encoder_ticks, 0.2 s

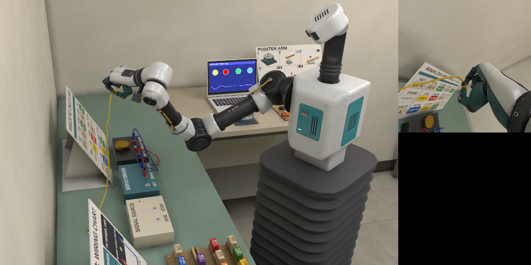R joints 45 32 101 -36 -102 15, 444 -560 390, -10 -62 -78, 51 -70 50, 3, tips 18 33 106, 19 58 108, 7 45 63, -10 43 57, -21 42 51. Torso joints 350. Base. Camera 1221 642 977, -63 -63 -46, -72 69 4
2564,2415,3194,1643,889,2219,3,18,33,106,19,58,108,7,45,63,-10,43,57,-21,42,51,350,0,0,2048

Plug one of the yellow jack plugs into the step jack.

2563,2415,3195,1643,889,2219,0,18,37,104,19,53,106,7,45,64,-10,43,57,-22,42,51,350,0,0,2048
